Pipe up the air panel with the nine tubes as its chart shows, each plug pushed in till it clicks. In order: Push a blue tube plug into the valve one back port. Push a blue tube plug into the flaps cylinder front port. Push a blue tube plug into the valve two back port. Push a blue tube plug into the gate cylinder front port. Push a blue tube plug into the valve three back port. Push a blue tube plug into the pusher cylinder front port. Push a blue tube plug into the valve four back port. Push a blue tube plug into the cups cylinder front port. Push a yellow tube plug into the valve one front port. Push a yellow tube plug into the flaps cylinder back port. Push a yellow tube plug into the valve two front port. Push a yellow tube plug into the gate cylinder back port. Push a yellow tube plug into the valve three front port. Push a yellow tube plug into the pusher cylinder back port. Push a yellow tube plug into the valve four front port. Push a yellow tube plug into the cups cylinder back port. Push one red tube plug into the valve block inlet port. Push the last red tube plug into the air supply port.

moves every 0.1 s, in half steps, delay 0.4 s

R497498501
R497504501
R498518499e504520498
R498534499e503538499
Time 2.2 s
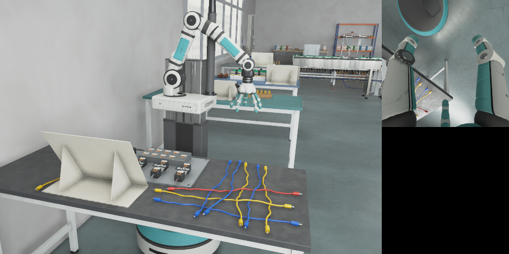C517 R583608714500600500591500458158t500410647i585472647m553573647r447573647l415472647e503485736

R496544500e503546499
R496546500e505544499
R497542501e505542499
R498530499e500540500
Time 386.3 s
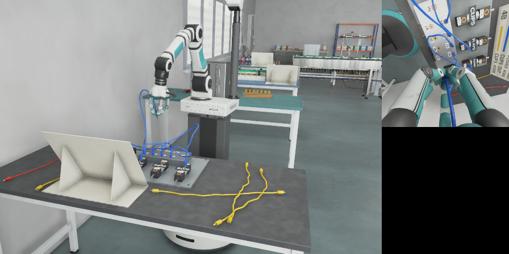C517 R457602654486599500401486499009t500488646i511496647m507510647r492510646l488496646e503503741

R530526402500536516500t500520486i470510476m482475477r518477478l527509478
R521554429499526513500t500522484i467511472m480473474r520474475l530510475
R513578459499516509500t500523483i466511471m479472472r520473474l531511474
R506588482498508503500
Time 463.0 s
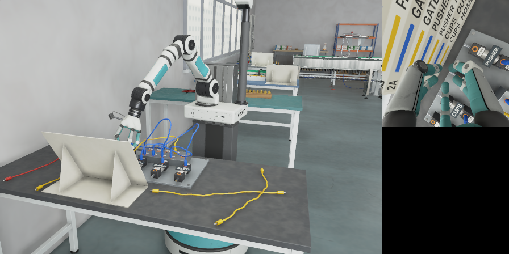C517 R422628601469591472567542561035t500475647i524492647m515521647r485521647l476492646e492516689

R499448502
R499460502
R499478502
hold
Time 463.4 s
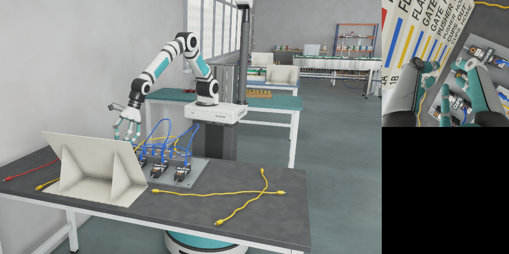C517 R422616601469591472567542561048t500468647i531490647m519526647r481526647l470490646e494512693

hold
hold
R499472502510500492500t500498500i502499500m502502500r499502500l498499500
R497444501518502481500
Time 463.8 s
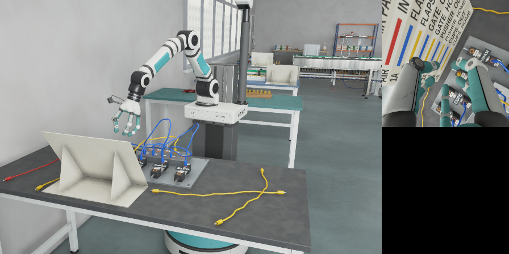C517 R422611601469591472567542561049t500468647i531490647m519526647r481526647l469490646e495511694

R497430501522502474500l498499500
R497428501524504470500i501500500
R497428501522504474500
R499436502512504484500
R501450503503504490500
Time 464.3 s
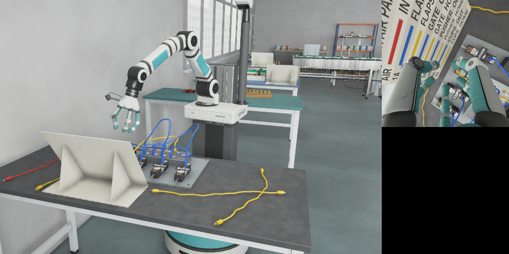C517 R422603601478595480571530564052t500466647i532489647m520528647r480528647l468490646e492514692

R501472505
hold
hold
hold
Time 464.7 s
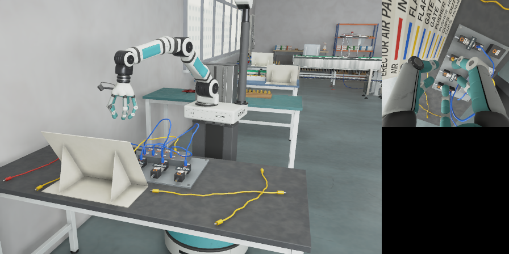C517 R422589600493599492576510564053t500466647i533489647m521528647r480528647l467489647e488520687

hold
B499502500
B495509500
B488520500
B482531500
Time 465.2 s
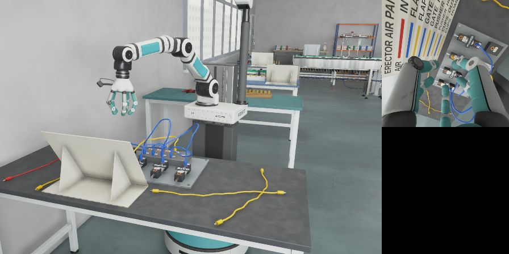C517 R422587601494600493576509564053t500466647i533489647m521528647r480528647l467489647e488520687

B478539500
B476542500
B476540500
B480534500
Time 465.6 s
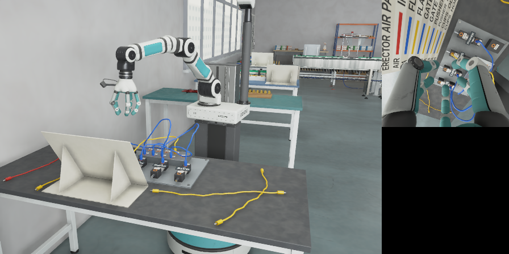C517 R431587602495600493576509564053t500466647i533489647m521528647r480528647l467489647e497520688

B485526500
B491515500
hold
hold
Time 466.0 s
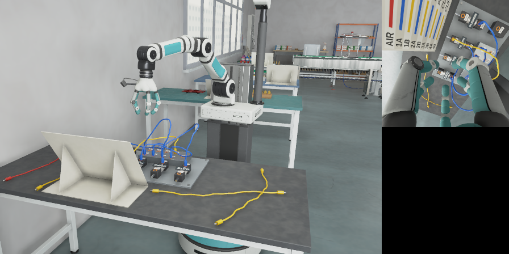C517 R452587603494600493576510564053t500466647i533489647m521528647r480528647l467489647e517520689

hold
hold
hold
hold
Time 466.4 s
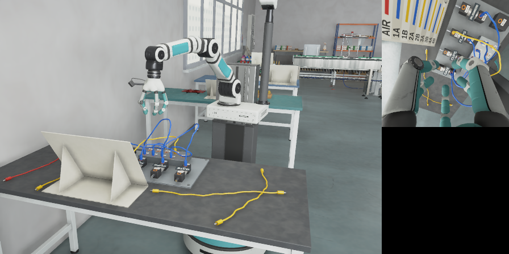C517 R456587603494600493576509564053t500466647i533489647m521528647r480528647l467489647e521521689

hold
hold
Rt500498500i503499501m501501500r498501500l497499501
Rt500485504i521493504m508511504r491511504l481494505
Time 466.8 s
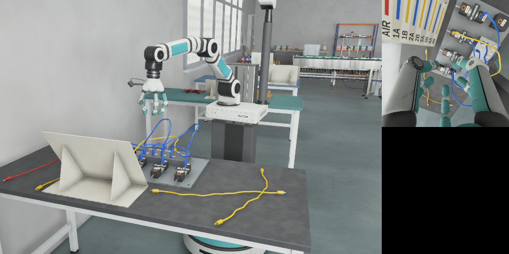C517 R456587603494600493576509564053t500466647i533489647m521528647r480528647l467489647e521520689

Rt500466505i549484500m518524504r482525504l451484501
Rt500454501i568478486m526537501r473537501l431478486
Rt500461496i558481479m525534496r476534496l441481479
Rt500477495i535489481r484522495
Rt500490496i515495489
Ri506498495l494498495
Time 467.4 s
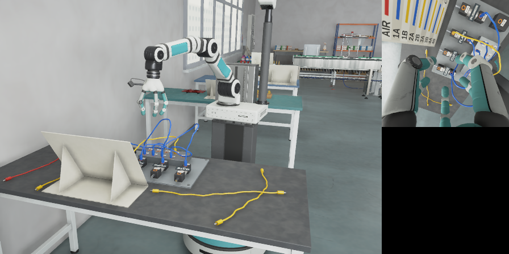C517 R456587603494600493576509564095t500442652i564479651m532544651r468544651l436479652e521520689

Rt500499499
hold
R514498499500508500500t500507501m498498500r501498500
R542498492499522497500t500511501m496495500r503495500
